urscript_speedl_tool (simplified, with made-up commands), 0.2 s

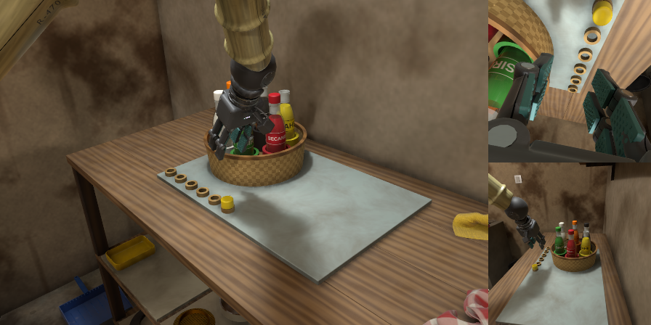R -62 410 911, -29 86 42, -82 0 -57, 48. Camera 581, -3 45 89, 100 6 0

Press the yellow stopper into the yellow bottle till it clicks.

speedl(in_tool([0.159, 0.066, 0.158, 0.00, 0.00, 0.00]), a=5)
rq_move(146)
